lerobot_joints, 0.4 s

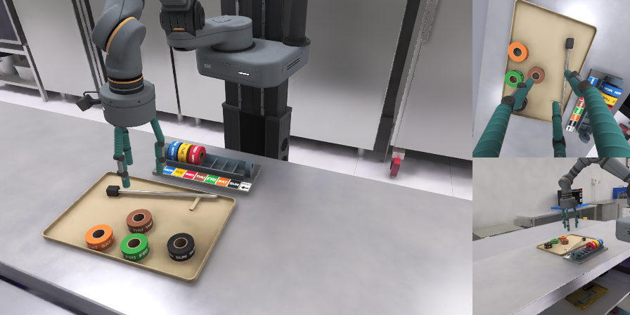R joints 24 -50 41 90 -22 59 -148, 584 90 128, 3 -8 -100, -31 -95 7, 77. Torso joints 876. Base. Camera 991 624 592, -68 -46 -57, -54 84 -3
{"j1.pos": 24.3, "j2.pos": -49.9, "j3.pos": 40.6, "j4.pos": 89.8, "j5.pos": -22.0, "j6.pos": 58.9, "j7.pos": -148.1, "grip.pos": 60, "t1.pos": 876.5, "forward.pos": 0.0, "left.pos": 0.0, "turn_left.pos": 0.0}

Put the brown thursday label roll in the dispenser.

{"j1.pos": 30.7, "j2.pos": -48.9, "j3.pos": 50.3, "j4.pos": 87.1, "j5.pos": -2.1, "j6.pos": 43.4, "j7.pos": -157.7, "grip.pos": 60, "t1.pos": 876.6, "forward.pos": 0.0, "left.pos": 0.0, "turn_left.pos": 0.0}
